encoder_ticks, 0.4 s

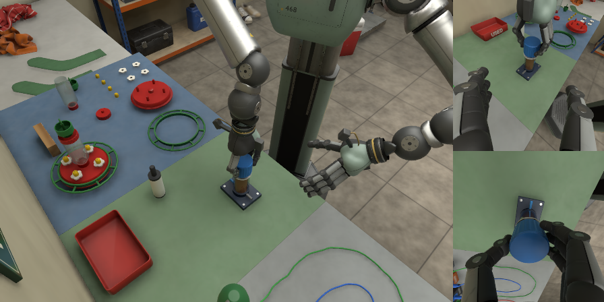R joints 111 3 -128 85 -54 24 0, 558 -13 147, -1 1 -100, -99 11 1, 51, tips 0 -34 145, 23 27 146, 0 35 147, -23 27 146. L joints 30 55 -24 108 -69 12 138, 521 167 206, 19 -80 -58, -97 -24 1, 126, tips 0 76 145, 23 -74 147, 0 -74 147, -23 -74 147. Torso joints 832. Base. Camera 1077 196 862, -58 -29 -76, -45 89 0
3305,2082,588,3018,1438,2319,2043,51,0,-34,145,23,27,146,0,35,147,-23,27,146,2387,2673,1780,3279,1262,2186,3613,126,0,76,145,23,-74,147,0,-74,147,-23,-74,147,832,0,0,2048

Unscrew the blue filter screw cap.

3314,2082,582,3029,1448,2320,1477,36,0,-17,141,23,22,145,0,21,145,-23,21,145,2386,2674,1781,3281,1262,2186,3614,126,0,76,145,23,-74,147,0,-74,147,-23,-74,147,832,0,0,2048
